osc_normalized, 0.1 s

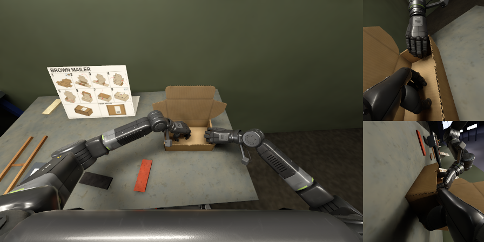R 399 -162 24, 53 14 -83, -7 99 12, 5, tips 14 39 122, 21 58 125, 4 59 125, -13 60 122, -28 61 110. L 399 -4 18, 1 -1 -100, -34 94 -1, 33, tips 14 -22 125, 21 -71 126, 4 -69 125, -12 -69 122, -27 -72 110. Base. Head 0 52. Camera 75 -1 617, 60 0 -80, 0 -100 0

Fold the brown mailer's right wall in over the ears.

[0.004, 0.002, 0.027, -0.002, 0.033, 0.001, 0.87, -0.001, -0.011, 0.001, -0.001, 0.009, 0.001, 0.000, 0.011, 0.001, 0.000, 0.011, 0.001, 0.000, 0.010, 0.000, 0.000, 0.000, 0.000, 0.000, 0.000, 0.000, 0.22, 0.000, 0.000, 0.000, 0.000, 0.006, -0.002, 0.000, 0.000, 0.000, 0.000, 0.000, 0.000, 0.000, 0.000, 0.000, 0.000, 0.000, 0.000, 0.000, 0.000]
